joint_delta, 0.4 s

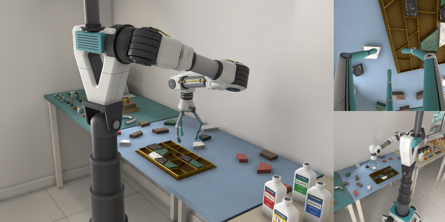R joints 68 31 -99 107 66 -77 -37, 496 -52 61, 0 0 -100, -46 89 0, 84, tips 0 -49 199, 42 24 200, -41 24 200. Torso joints 490. Base. Camera -891 -990 752, 76 58 -31, 61 -79 0

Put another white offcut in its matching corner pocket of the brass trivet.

R481508539411506506720501t500500500i500500500m499500500 B500500500
